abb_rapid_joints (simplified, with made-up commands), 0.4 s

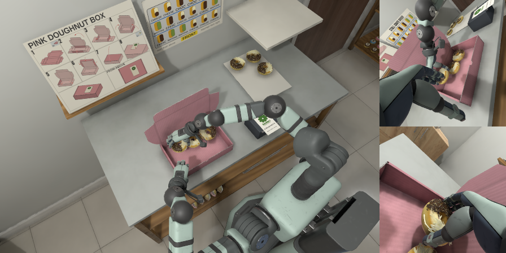R joints 121 -6 65 68 33 -18 -53, 551 167 880, 6 8 -100, 56 82 10, 72, tips 11 -3 104, 18 82 105, 3 82 105, -10 81 102. L joints 154 81 70 125 69 -28 -73, 390 257 963, 13 -13 -98, -70 69 -18, 79, tips 13 7 104, 18 -84 106, 3 -85 106, -11 -86 102. Torso joints 540. Base. Camera 57 428 1987, 42 -28 -86, -65 -76 -7
T_ROB_R: MoveAbsJ [120.7,-5.6,65.1,67.8,32.9,-18.4,-52.5], v10, fine, tool0;
T_ROB_R: g_MoveTo 72.4;
T_ROB_R: Set_thumb [11.0,-3.4,104.2];
T_ROB_R: Set_index [17.6,81.8,105.3];
T_ROB_R: Set_middle [3.2,81.5,104.9];
T_ROB_R: Set_ring [-10.5,80.6,102.4];
T_ROB_L: MoveAbsJ [154.4,80.8,69.8,125.1,68.7,-28.4,-73.3], v10, fine, tool0;
T_ROB_L: g_MoveTo 78.5;
T_ROB_L: Set_thumb [12.6,6.6,104.4];
T_ROB_L: Set_index [17.5,-84.3,105.8];
T_ROB_L: Set_middle [3.4,-84.9,105.8];
T_ROB_L: Set_ring [-10.9,-86.0,102.0];
Set_torso [539.9];
Set_base [0.0,0.0,0.0];

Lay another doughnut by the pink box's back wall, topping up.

T_ROB_R: MoveAbsJ [114.8,-7.9,61.7,65.4,29.0,-14.8,-53.8], v150, fine, tool0;
T_ROB_R: g_MoveTo 69.9;
T_ROB_R: Set_thumb [10.9,-1.9,104.8];
T_ROB_R: Set_index [17.7,80.8,105.7];
T_ROB_R: Set_middle [3.2,80.5,105.0];
T_ROB_R: Set_ring [-10.6,80.6,102.5];
T_ROB_L: MoveAbsJ [154.5,80.8,69.8,125.2,68.7,-28.4,-73.2], v10, fine, tool0;
T_ROB_L: g_MoveTo 78.2;
T_ROB_L: Set_thumb [12.7,6.4,104.6];
T_ROB_L: Set_index [17.6,-86.4,105.3];
T_ROB_L: Set_middle [3.3,-84.4,105.7];
T_ROB_L: Set_ring [-10.8,-86.2,102.0];
